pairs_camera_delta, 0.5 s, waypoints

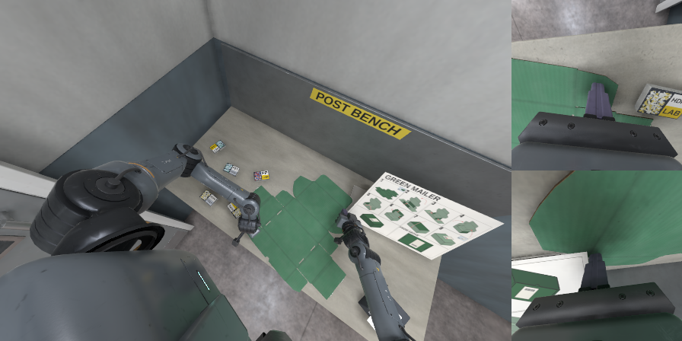R 447 212 865, 26 -30 92, -93 -35 15, 0. L -26 287 847, 1 40 91, -64 -70 31, 0. Base. Camera 906, 0 -40 -92

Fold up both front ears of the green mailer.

R: position x=+36 y=-3 z=+2 rotation rx=+0.0 ry=+0.0 rz=+0.1 grip=+1 | L: position x=-4 y=+4 z=+6 rotation rx=+0.1 ry=-0.3 rz=+0.2 grip=+1 | base forward=+0 left=+0 turn_left=+0.0
